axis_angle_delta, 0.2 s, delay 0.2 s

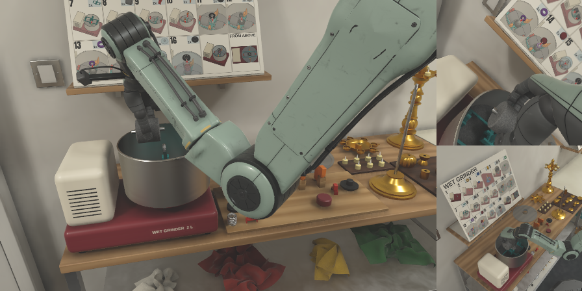R 632 -167 267, -8 -11 -99, 66 -75 3, 51, tips 20 20 149, 30 91 150, 8 91 150, -13 51 67. Base. Camera 115 381 562, 45 -78 -43, -87 -49 -3

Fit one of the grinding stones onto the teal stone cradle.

position: 1.2 1.4 -0.5; rotation: 0.44 -0.87 0.20 0.4; gripper: 3.7; thumb: 0.3 3.2 -0.7; index: -0.2 -1.6 -0.3; middle: -0.1 -1.6 -0.4; ring: 0.0 0.0 0.0
base: 0.0 0.0 0.0
